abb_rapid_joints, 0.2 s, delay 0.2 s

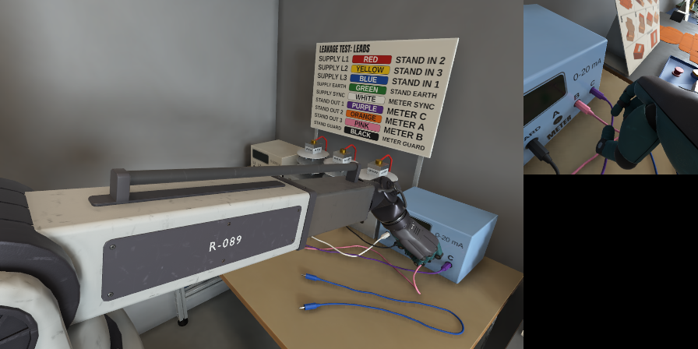R joints 7 78 186 -36 -55 105, 795 -172 76, 41 8 -91, 4 -100 -7, 2, tips 17 32 104, 18 64 104, 7 35 83, -8 30 74, -18 31 64. Torso joints 702. Base. Camera 61 -284 557, 69 62 -38, 67 -74 1
MoveAbsJ [7.0,77.7,185.5,-36.2,-55.4,104.6], vmax, fine, tool0;
g_MoveTo 2.1;
Set_thumb [17.4,31.9,104.4];
Set_index [18.2,63.5,104.0];
Set_middle [6.8,34.5,82.5];
Set_ring [-8.3,29.8,73.5];
Set_little [-17.6,31.3,64.3];
Set_torso [701.7];
Set_base [0.0,0.0,0.0];

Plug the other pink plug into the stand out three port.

MoveAbsJ [10.5,76.2,109.2,-15.3,-39.0,63.2], vmax, fine, tool0;
g_MoveTo 2.2;
Set_thumb [17.1,31.9,104.2];
Set_index [18.4,63.4,105.0];
Set_middle [6.6,35.8,86.5];
Set_ring [-8.4,31.1,77.6];
Set_little [-17.6,32.4,70.4];
